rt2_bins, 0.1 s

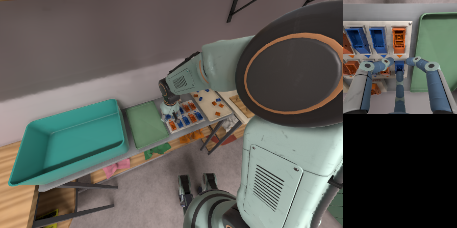R 405 197 46, 10 4 -99, 18 98 6, 32, tips 0 -24 147, 21 12 146, -21 12 147. Camera 49 206 592, 56 -3 -83, -6 -100 0

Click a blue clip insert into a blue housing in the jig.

0 128 128 125 128 127 128 198 128 128 128 128 128 128 128 128 128
